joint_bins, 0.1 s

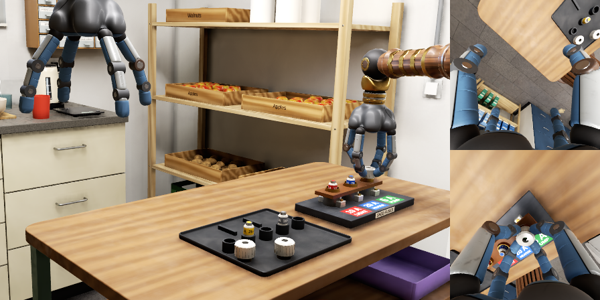R joints 36 25 -19 62 8 -85 155, 658 -498 944, 0 0 -100, -99 -10 0, 33, tips 0 -26 179, 27 0 178, 1 27 178, -25 1 179. L joints 55 50 -80 94 50 -100 122, 684 305 1170, 0 0 -100, 0 -100 0, 195, tips 0 110 179, 110 0 179, 0 -110 179, -110 0 179. Torso joints 715. Base. Camera -168 723 1283, 74 -64 -21, -64 -76 3

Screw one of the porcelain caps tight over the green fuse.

128 128 128 128 128 128 126 26 128 124 130 134 128 130 128 133 130 123 129 130 128 128 128 128 128 128 128 255 128 128 128 128 128 128 128 128 128 128 128 128 128 128 128 128
